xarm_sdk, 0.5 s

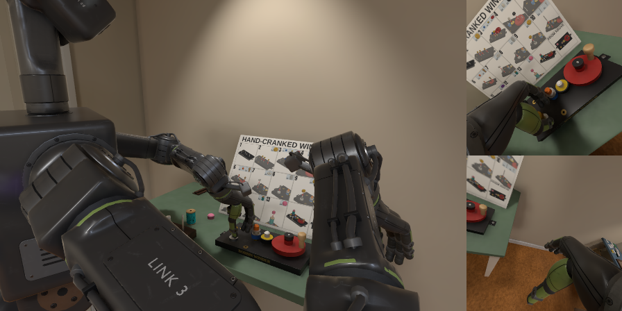R 433 -334 967, -1 0 -100, 100 1 -1, 96, tips 15 -12 123, 21 106 124, 4 106 125, -13 107 122, -28 104 102. L 437 44 855, -1 0 -100, -96 -28 1, 28, tips 15 -25 125, 24 -67 125, 6 -69 125, -9 -40 66, -21 -39 60. Base. Camera 17 -590 1264, 52 82 -24, 85 -53 -1
right.set_servo_cartesian([432.9, -333.5, 966.9, -179.6, -0.3, 90.3])
right.set_gripper_position(850)
right.move_thumb(15.0, -12.1, 123.1)
right.move_index(21.1, 105.7, 124.2)
right.move_middle(4.0, 106.4, 125.3)
right.move_ring(-12.5, 106.7, 121.6)
right.move_little(-28.1, 104.4, 102.2)
left.set_servo_cartesian([436.8, 44.1, 855.5, 179.7, 0.4, -73.6])
left.set_gripper_position(247)
left.move_thumb(15.1, -25.3, 124.5)
left.move_index(23.6, -67.2, 125.3)
left.move_middle(6.3, -69.0, 125.3)
left.move_ring(-9.4, -39.9, 66.3)
left.move_little(-20.9, -39.4, 59.9)
base.move(0.0, 0.0, 0.0)

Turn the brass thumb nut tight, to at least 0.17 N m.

right.set_servo_cartesian([432.7, -331.6, 967.6, -179.6, -0.1, 90.3])
right.move_thumb(14.9, -12.0, 123.1)
right.move_index(21.1, 105.6, 124.3)
right.move_ring(-12.6, 106.7, 121.6)
right.move_little(-28.2, 104.3, 102.2)
left.set_servo_cartesian([429.0, 90.5, 855.3, 179.7, 0.2, -73.6])
left.set_gripper_position(248)
left.move_thumb(13.7, -25.3, 124.3)
left.move_index(22.9, -68.1, 125.3)
left.move_middle(6.3, -68.0, 125.3)
left.move_ring(-9.5, -39.8, 66.3)
left.move_little(-20.7, -39.4, 59.9)
base.move(-0.2, -0.2, 0.0)
